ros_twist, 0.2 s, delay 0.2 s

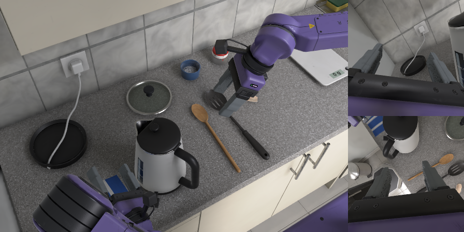R 471 -28 322, 18 40 -90, 91 -42 0, 66. L 501 279 194, 99 1 13, 9 -76 -65, 94. Camera 31 367 992, 53 -31 -79, -50 -87 0

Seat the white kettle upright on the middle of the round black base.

right_twist: {linear: {x: 0.000, y: 0.000, z: 0.000}, angular: {x: 0.00, y: 0.00, z: 0.00}}
right_gripper: {position: 0.066}
left_twist: {linear: {x: -0.051, y: -0.014, z: -0.032}, angular: {x: -0.21, y: 0.16, z: -0.23}}
left_gripper: {position: 0.094}
